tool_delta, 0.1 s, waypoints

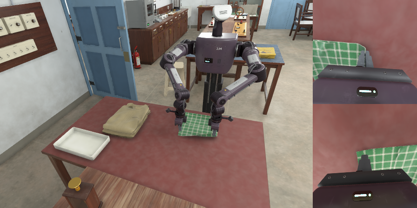R 108 887 1008, 1 100 3, 34 -3 94, 0. L 331 888 939, 1 100 3, -34 3 -94, 2. Base. Camera 932, -4 55 83, 100 7 0

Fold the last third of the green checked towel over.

R499484502501501500540 L501501501500500500498 B500500500
